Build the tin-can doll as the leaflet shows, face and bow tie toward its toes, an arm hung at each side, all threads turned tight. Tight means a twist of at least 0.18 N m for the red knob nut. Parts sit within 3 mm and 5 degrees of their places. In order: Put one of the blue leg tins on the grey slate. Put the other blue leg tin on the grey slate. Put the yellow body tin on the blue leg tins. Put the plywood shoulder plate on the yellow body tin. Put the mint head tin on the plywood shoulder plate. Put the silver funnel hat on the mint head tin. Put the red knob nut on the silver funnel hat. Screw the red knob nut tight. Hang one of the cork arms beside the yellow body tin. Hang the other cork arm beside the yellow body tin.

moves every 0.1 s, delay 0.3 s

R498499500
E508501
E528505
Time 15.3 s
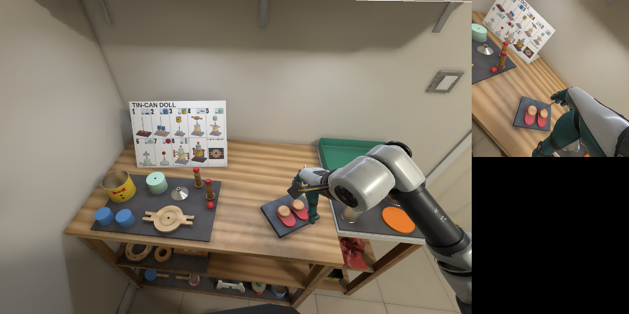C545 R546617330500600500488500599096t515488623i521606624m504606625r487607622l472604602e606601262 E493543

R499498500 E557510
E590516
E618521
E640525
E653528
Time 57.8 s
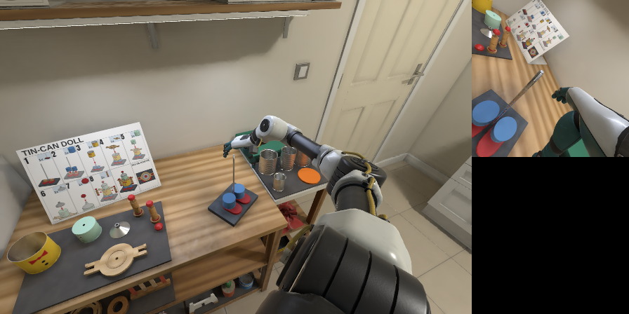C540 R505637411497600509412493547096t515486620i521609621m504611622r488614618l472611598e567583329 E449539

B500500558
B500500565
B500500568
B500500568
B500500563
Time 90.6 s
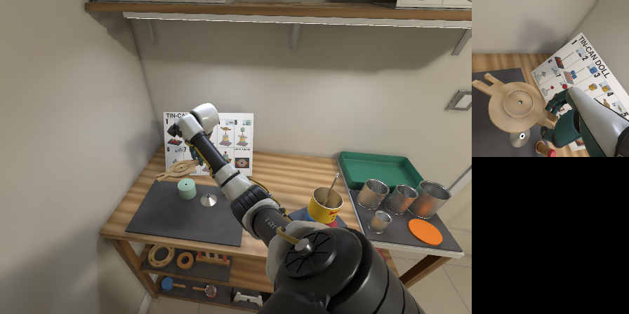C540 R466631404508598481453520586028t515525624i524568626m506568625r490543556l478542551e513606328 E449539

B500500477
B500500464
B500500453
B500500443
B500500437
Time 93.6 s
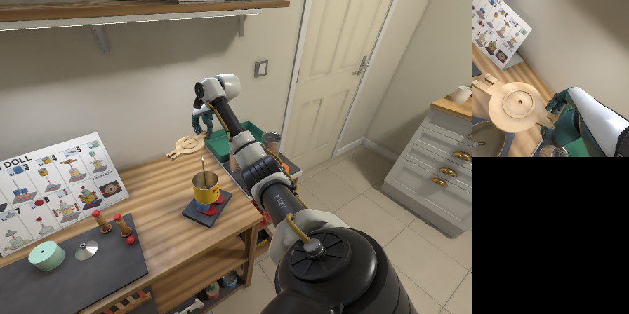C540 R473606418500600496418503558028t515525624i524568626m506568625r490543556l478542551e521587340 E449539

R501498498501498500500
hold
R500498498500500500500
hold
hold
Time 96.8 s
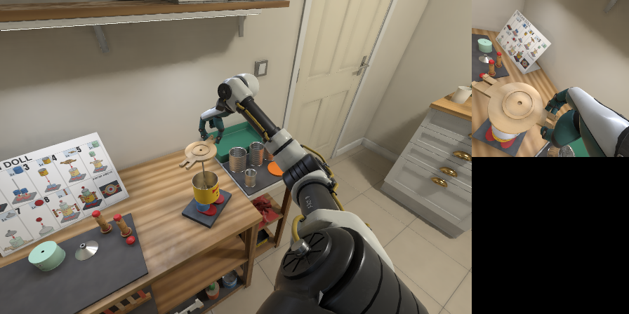C540 R480605404496599490412501547028t515525624i524568625m507568625r490543556l478542551e544588337 E449539

R500506498
R500505499t505528491
R500504499
R500504498
hold
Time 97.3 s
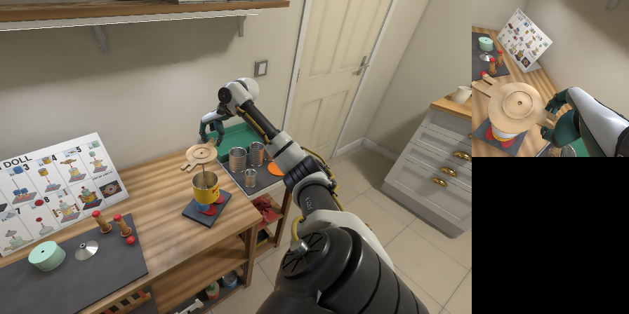C540 R481609404496599490411501546028t515525624i524568625m507568625r490543556l478542551e545590336 E449539

hold
hold
hold
hold
hold
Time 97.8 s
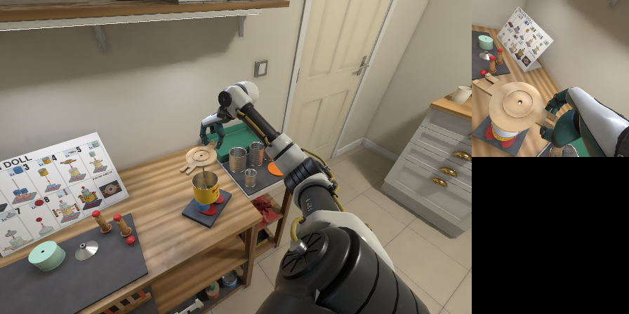C540 R481611404496599490411501546028t516524624i524568625m507567625r490543556l478542551e545590336 E449539

R500506499
R500515499
R500525498
R500529498
R500532498
R500532499
R500531498t502528490m499489496
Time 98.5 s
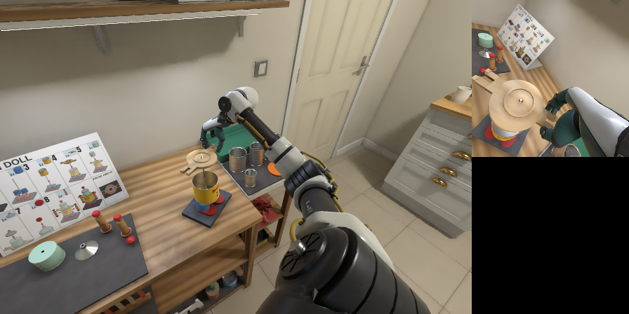C540 R481619404496599490411501546028t516524624i524568625m507567625r490543556l478542551e546593334 E449539

R500526499
R500520498
R500513498
R500508498
R500506499
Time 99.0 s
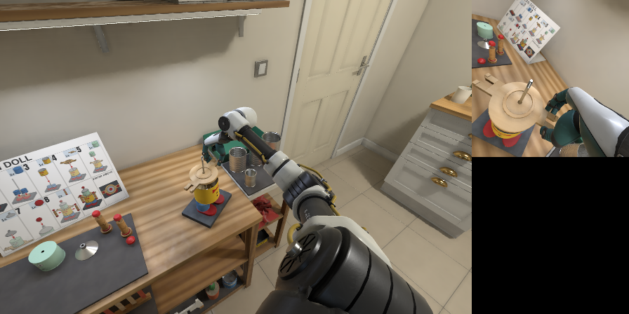C540 R481634404496599490411501546028t516524624i524568625m506568625r490543556l478542551e545599331 E449539

hold
hold
hold
hold
hold
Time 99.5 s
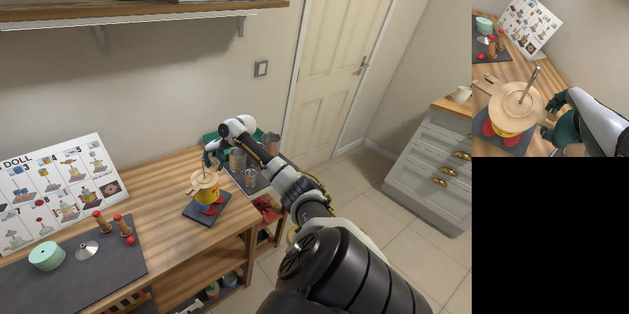C540 R481639404496599490411501546028t515524624i524568625m506568625r490543556l478542551e544600330 E449539

hold
hold
hold
R499498499500498500500
R498498499500497500500
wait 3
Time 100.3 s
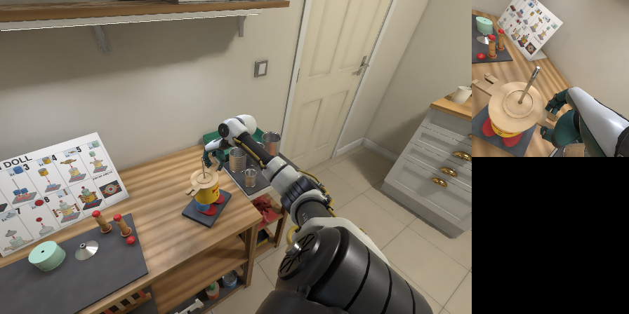C540 R481639404496599490410501544028t515524624i524568625m506568625r490543556l478542551e543600330 E449539

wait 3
Rt501514497i499492498m500494498
Rt501500500i500499500m500499500
Rt500498500i500502500m500502500
Rt500496500i500504500m500504500
Rt500492500i500511500m500511500r500499502l500499501
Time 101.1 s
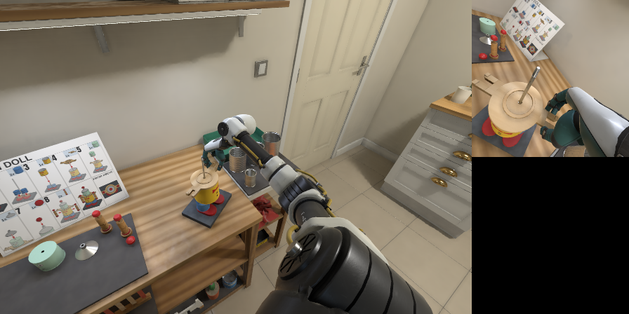C540 R480639404497599490410501543029t515524624i524568625m506568625r490543556l478542551e543600330 E449539

Rt500492500m500510500r500497503l501497503
Rt500495500i500506500m500506500r500499505l500498505
Rr500499504
Rt500501500r500501505l500500503
Rr500499505l500501503
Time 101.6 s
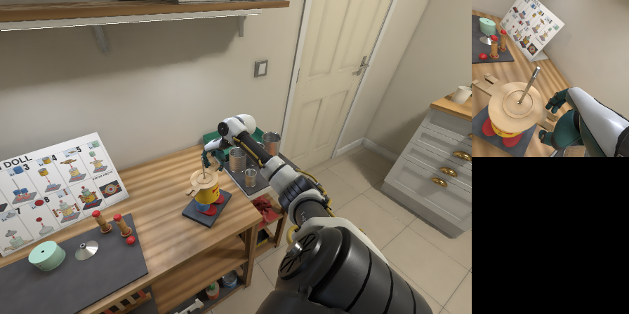C540 R480639404497599490410501543048t515515624i524578626m506578625r490541558l478539553e543600330 E449539

R500493499
R501482499r500499503l501500502
R501474500
R501473500
R500480499l500500501
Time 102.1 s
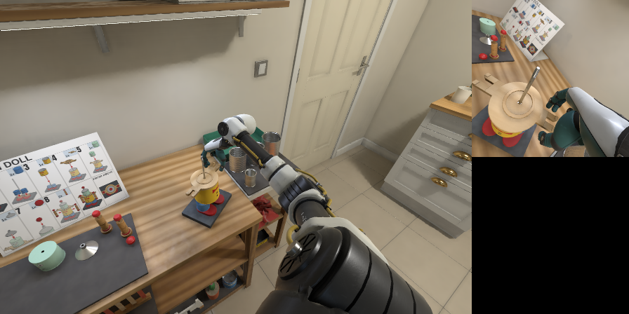C540 R480638404497599490410501544048t515515624i524579626m506578625r490540565l478540558e543599331 E449539

hold
hold
hold
hold
hold
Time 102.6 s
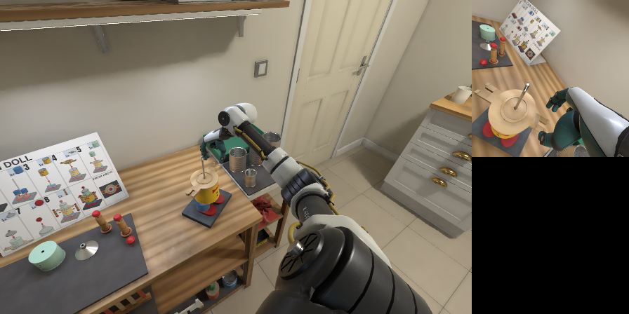C540 R481629405497599490410501544048t515515624i524579626m506578625r490540566l478539559e544597333 E449539

R493496502498506503500t500488500i500512500m500512500
R483495506496514507500t500479500i500518500m500521500
R470493509492524510500i500517500
R458494507488532511500i500511499m500511500
R450500495482533506500
R449507480477530500500
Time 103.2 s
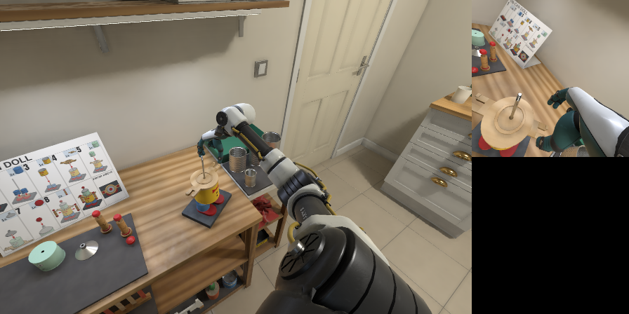C540 R474628407486598485419497559082t515498625i524595626m506596625r490540566l478539559e539599333 E449539

R456512468478524494500
R466515464482518490500
R478513471488512491500
R487509481493509494500
R495504491497505497500
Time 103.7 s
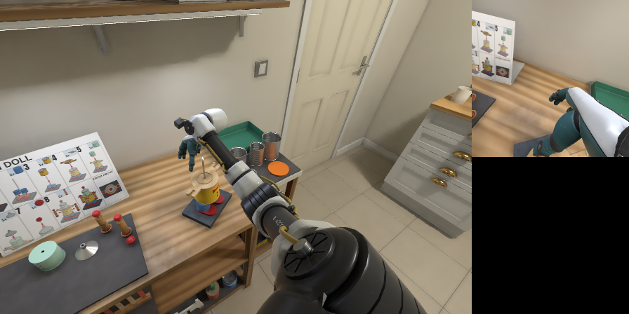C540 R452632397476590463456523586090t515494624i524599625m506599625r490540566l478539559e515607327 E449539

R498500496
hold
hold
hold
B500500503
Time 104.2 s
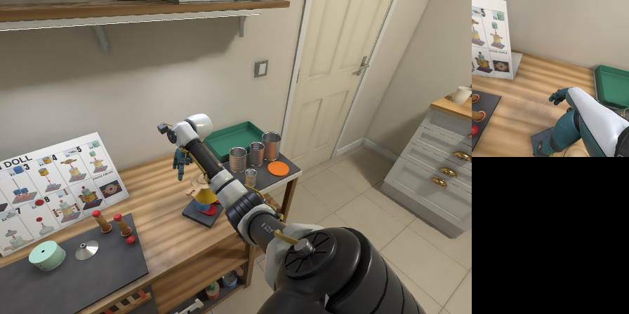C540 R448635392477588459464531588090t515494624i524599625m506599625r490540566l478539559e509608325 E449539

B500500513
B500500528
B500500542
B500500554
B500500563
B500500570
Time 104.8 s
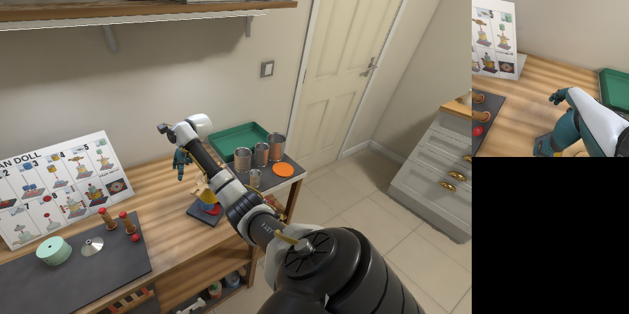C540 R448635392477588459464531588090t515494624i524599625m506599625r490540566l478539559e507608325 E449539

B500500572
B500500572
B500500568
B500500562
B500500553
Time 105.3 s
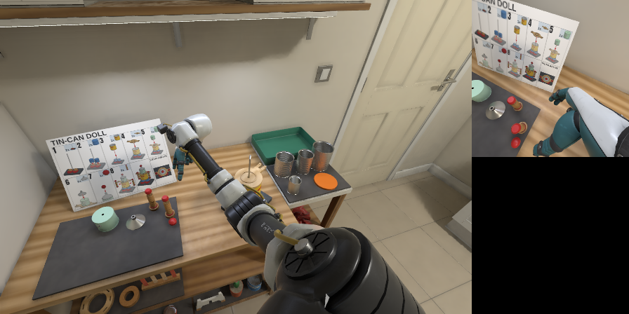C540 R448635392478588459464531588090t515494624i524599625m506599625r490540566l478539559e507608325 E449539

B500500540
B500500526
B500500511
hold
hold
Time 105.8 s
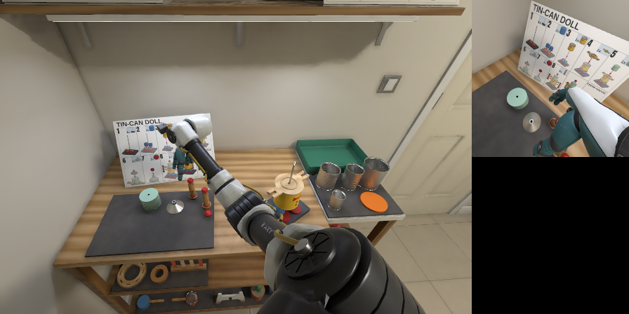C540 R448635392478589459464531588090t515494624i524599625m506599625r490540566l478539559e509608325 E449539

hold
hold
hold
R495503499501505500500
R488508499502512500500
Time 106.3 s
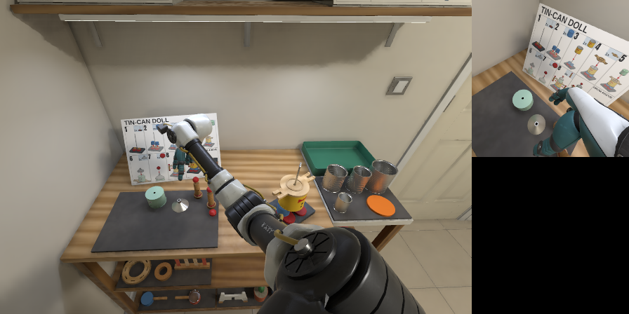C540 R448635392477588459464531588090t515494624i524599625m506599625r490540566l478539559e509608325 E449539

R478516498505521501500
R470521497508528502500
R467525495510531504500
R466524493513530506500
R468521491515525507500
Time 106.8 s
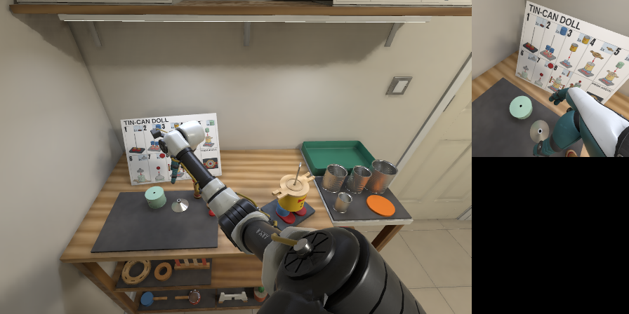C540 R440641393467590472488526596090t515494624i524599625m506599625r490540566l478539559e502613317 E449539

R472518489515520507500
R479512490513514505500
R486508492510508504500
R493503495
R498501497502501501500
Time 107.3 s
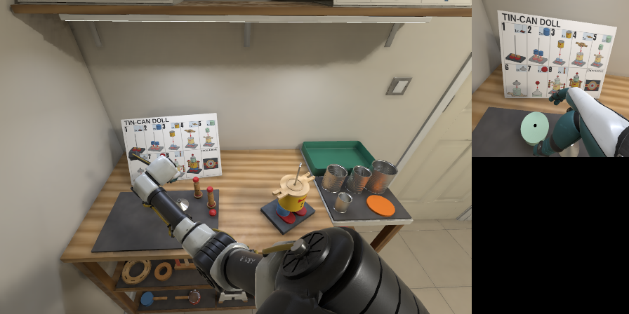C540 R425652391454588508526504597090t515494624i524599625m506599625r490540566l478539559e491620300 E449539

hold
hold
hold
hold
hold
hold
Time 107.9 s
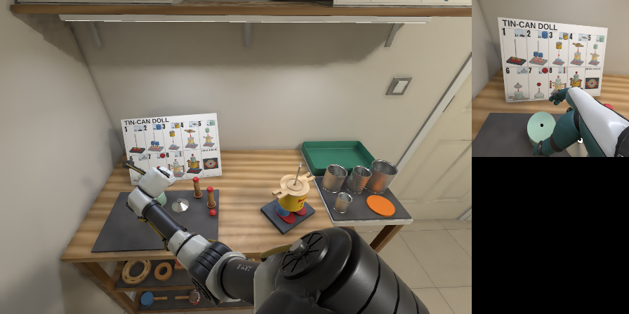C540 R423653390452587514528500596090t515494624i524599625m506599625r490540566l478539559e490621298 E449539

R498508499
R495518500
R493526500
R493527501
R494522500
R496515500
R498507499
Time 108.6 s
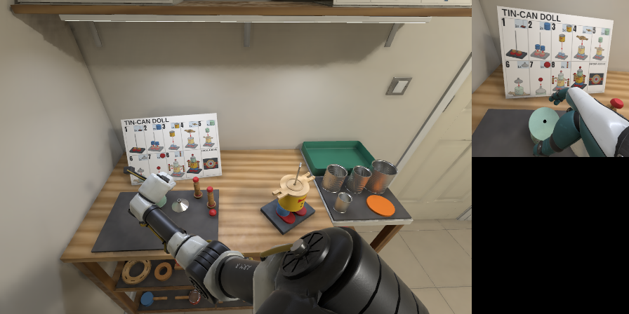C540 R421663391452587514528500596090t515494624i524599625m506599625r490540566l478539559e489620298 E449539

hold
R500498498
hold
hold
hold
hold
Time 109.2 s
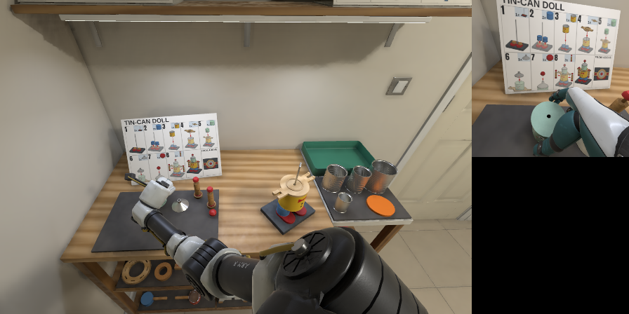C540 R420667391452587514528500596090t515494624i524599625m506599625r490540566l478539559e487619299 E449539

R500498500
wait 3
Rt500506500i500494500m500495500
hold
Ri500494500m500495500
Rt499505500i500494500m500495500
Rt499505500i500494500m500495500
